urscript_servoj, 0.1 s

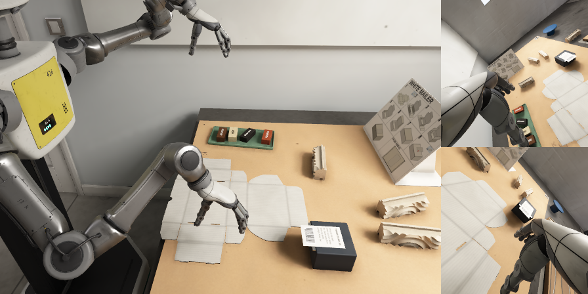R joints 37 29 -31 107 23 -98 36, 665 -205 132, -11 -13 -99, 99 8 -12, 104, tips 9 -10 133, 25 112 135, 6 113 135, -11 113 131. L joints 72 70 -34 126 76 -101 66, 590 260 464, 0 0 -100, -100 0 0, 104, tips 9 10 133, 25 -112 135, 6 -113 135, -11 -113 131. Torso joints 728. Base. Camera 737 -812 805, -9 82 -56, 100 9 -2
servoj([0.6469, 0.5070, -0.5366, 1.8609, 0.4026, -1.7159, 0.6357]) # right
rq_move(0) # right
set_thumb([0.009, -0.010, 0.133]) # right
set_index([0.025, 0.112, 0.135]) # right
set_middle([0.006, 0.113, 0.135]) # right
set_ring([-0.011, 0.113, 0.131]) # right
servoj([1.2484, 1.2241, -0.5853, 2.2015, 1.3230, -1.7554, 1.1441]) # left
rq_move(0) # left
set_thumb([0.009, 0.010, 0.133]) # left
set_index([0.025, -0.112, 0.135]) # left
set_middle([0.006, -0.113, 0.135]) # left
set_ring([-0.011, -0.113, 0.131]) # left
set_torso([0.728])
set_base([0.000, 0.000, 0.0000])

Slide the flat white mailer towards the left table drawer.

servoj([0.6605, 0.4905, -0.5430, 1.8419, 0.4099, -1.7675, 0.7043]) # right
set_middle([0.007, 0.113, 0.135]) # right
servoj([1.2496, 1.2240, -0.5848, 2.2007, 1.3244, -1.7560, 1.1438]) # left
set_base([0.000, 0.000, -0.0004])
